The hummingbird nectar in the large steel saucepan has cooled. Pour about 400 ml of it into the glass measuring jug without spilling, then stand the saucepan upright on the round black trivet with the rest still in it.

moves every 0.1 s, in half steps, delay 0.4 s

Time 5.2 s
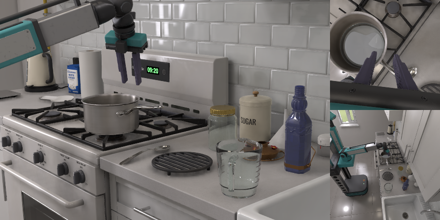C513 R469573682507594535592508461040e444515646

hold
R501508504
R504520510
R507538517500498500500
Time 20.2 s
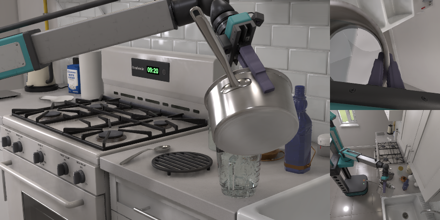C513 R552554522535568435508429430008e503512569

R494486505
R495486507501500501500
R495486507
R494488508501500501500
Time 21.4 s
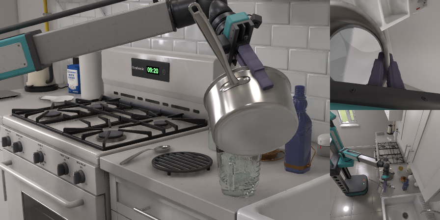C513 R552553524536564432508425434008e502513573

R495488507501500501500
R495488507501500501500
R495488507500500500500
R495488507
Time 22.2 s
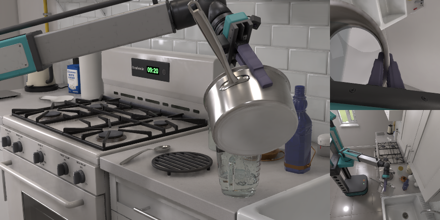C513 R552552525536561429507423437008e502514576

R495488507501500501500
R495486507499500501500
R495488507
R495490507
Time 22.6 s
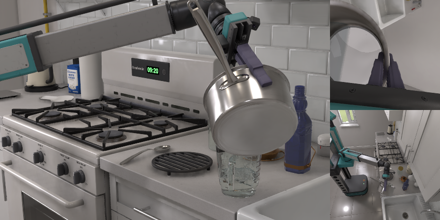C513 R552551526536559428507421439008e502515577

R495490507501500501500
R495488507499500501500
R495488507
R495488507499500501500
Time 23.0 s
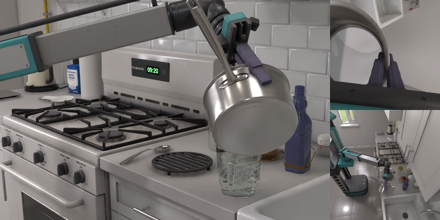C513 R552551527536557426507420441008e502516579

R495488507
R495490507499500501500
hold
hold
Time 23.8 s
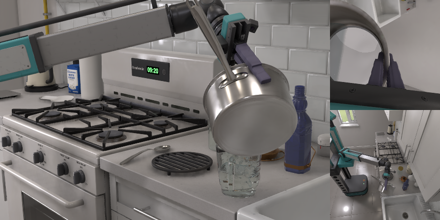C513 R552550528536554424507417444008e502517581

R498512470532500503500
R497510473534502502500
R497508476535500504500
R498504480535500504500
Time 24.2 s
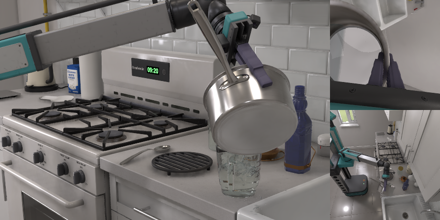C513 R552552524536564431508425434008e502513574

R497494484531500505500
R498486491527502503500
R496484496521502503500
R496488501517500501500
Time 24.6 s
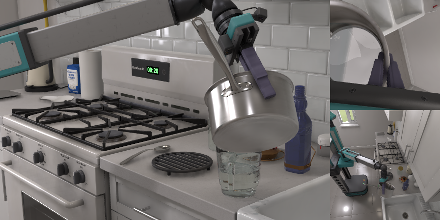C513 R553557518535578448509442419008e504508558

R496490501
hold
R496488504508500503500
hold
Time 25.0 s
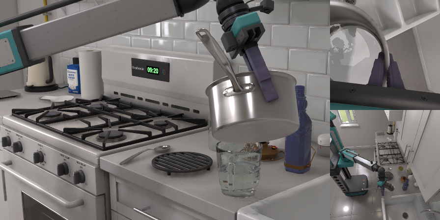C513 R553557515533586461509456411008e506503547

hold
hold
hold
hold
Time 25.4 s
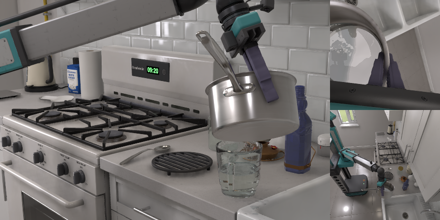C513 R553557515533587463510458410008e505503546

hold
hold
R496490504
hold
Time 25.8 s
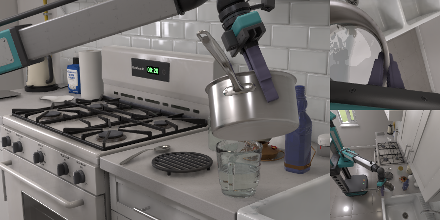C513 R553557515533587463510458410008e506502545

hold
hold
hold
hold
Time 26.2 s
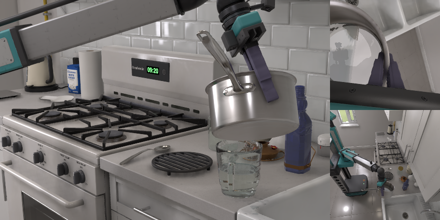C513 R553557515533587463510458410008e506502545

hold
hold
hold
hold
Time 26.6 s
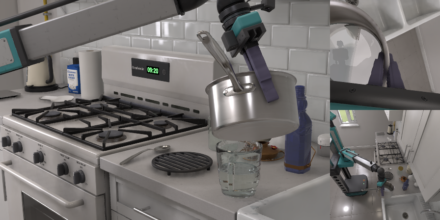C513 R553557515533587463510458410008e506503545

hold
hold
hold
hold
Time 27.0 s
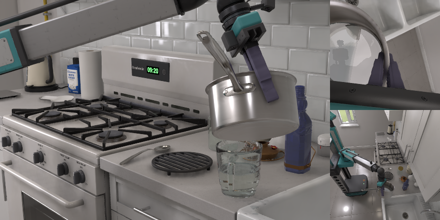C513 R553557515533587463510458410008e506503545

hold
hold
hold
hold
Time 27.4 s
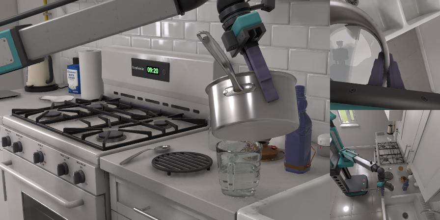C513 R553557515533587463510458410008e506503545

hold
hold
hold
hold
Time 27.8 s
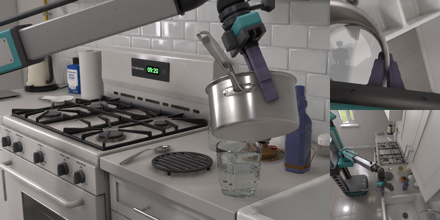C513 R553557515533587463510458410008e506503545

hold
hold
hold
hold
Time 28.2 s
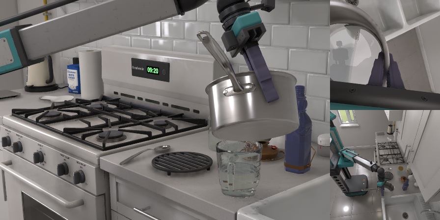C513 R553557515533587463510458410008e506503545

hold
hold
hold
hold
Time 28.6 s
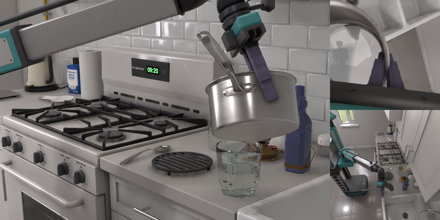C513 R553557515533587463510458410008e506503545

hold
hold
hold
hold
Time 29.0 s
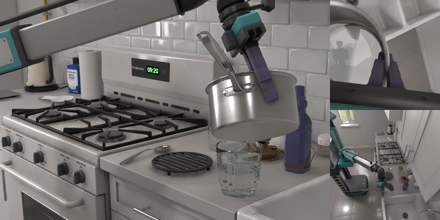C513 R553557515533587463510458410008e506503545

hold
hold
hold
hold
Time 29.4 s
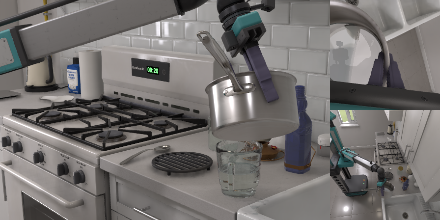C513 R553557515533587463510458410008e506503545

hold
hold
R493492504510502502500
R491496502511502504500
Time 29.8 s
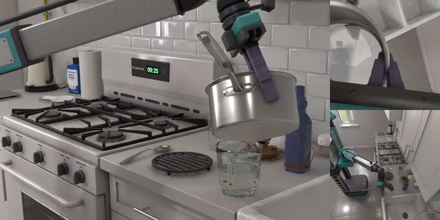C513 R553557515533587463510458410008e506503545

R490500504514500504500
R490504509517498504500
R488506519521498503500
R484508527522496504500
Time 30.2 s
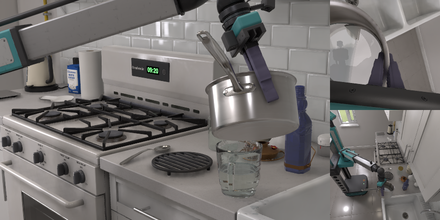C513 R553557515533587464509459409008e506503545

R481510539525494504500
R477512552525492504500
R473510569525490504500
R471510582525488504500
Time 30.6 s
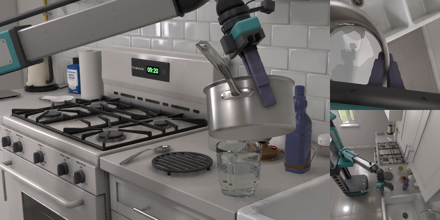C513 R552560516532590470511465407008e505503542

R470508593524484506500
R468508600524482506500
R467508607522482507500
R466508610522482507500
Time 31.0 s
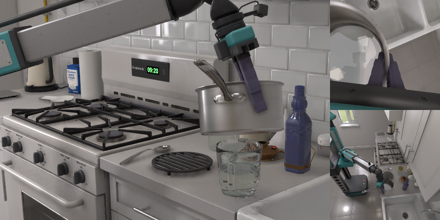C513 R548565526532593484516478404008e502505542

R465508608521482508500
R464508610521482508500
R462510608522482510500
R465512608522482510500
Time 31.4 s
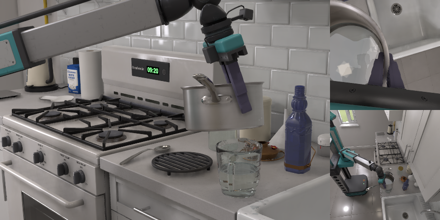C513 R543569545531595498529489405008e496508551

R466518600519484510500
R466526594516484509500
R468536584515486511500
R473546575515488511500
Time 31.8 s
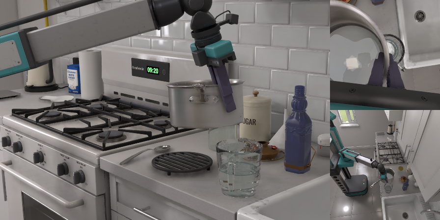C513 R536573568528595511541498409008e492512563

R476558561512490508500
R479564551511492506500
R482566537509494508500
R487564528508494509500
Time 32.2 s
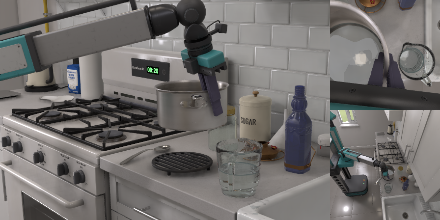C513 R530580587523595521551506414008e489519574

R490558519
R492548515507496507500
R491534511
R491524505
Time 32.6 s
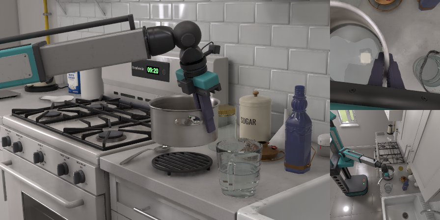C513 R527595598521595524556509418008e487532581

R494512502
R496504501508500506500
R496498501
R496500501
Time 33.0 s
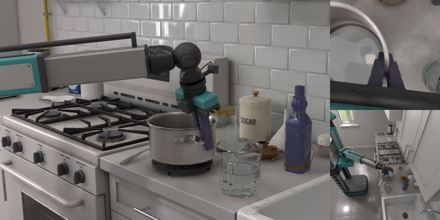C513 R526608602520595525558509419008e487543584

R496502501
hold
hold
R497512503500500503526
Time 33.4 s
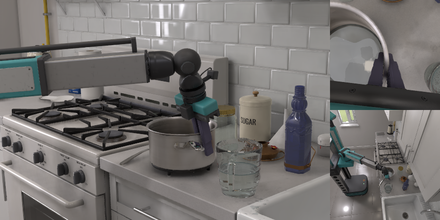C513 R526611602520595525558509419008e487546584

hold
R497512503502500506500
hold
hold
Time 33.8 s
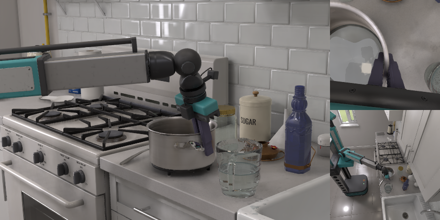C513 R526611602520595525558509419008e487546584

R500506500
hold
R497490497
R496480496
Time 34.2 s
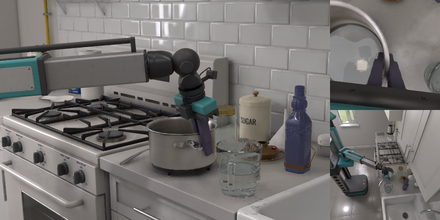C513 R525611602520595524558508419020e487546585

R494464490
R490448485
R486430481
R483416478
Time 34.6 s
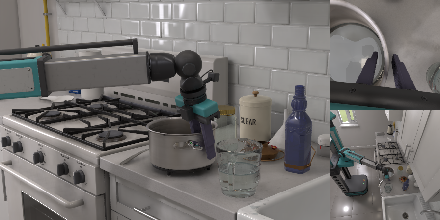C513 R525612602518595525558510419034e488547584

R484410476
R484412476
R484420479
R487430482
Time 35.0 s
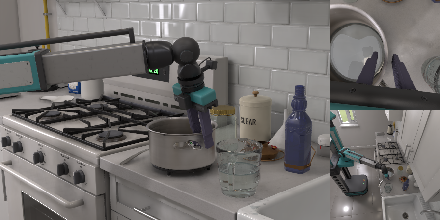C513 R523602599518595525558510419034e486538582

R491448487
R494466490
R496482496
hold
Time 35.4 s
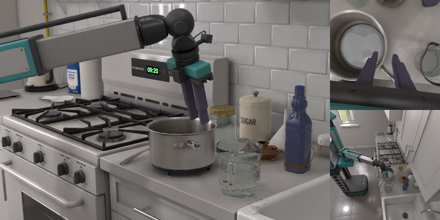C513 R520584594518595525558510419034e483522577

hold
hold
R500500500
R500502500
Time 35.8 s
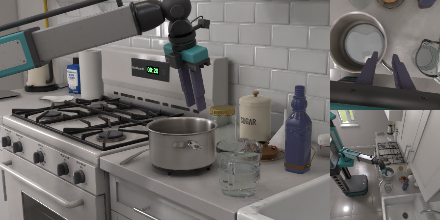C513 R518576592518595525558510419034e481515575

R503512503
R507526507
R511544512
R513558515
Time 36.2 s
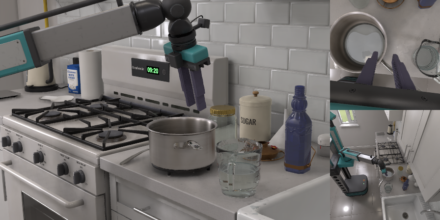C513 R518576592518595525558510419034e481515576

R514568519
R514570519
R514572519
R514570519
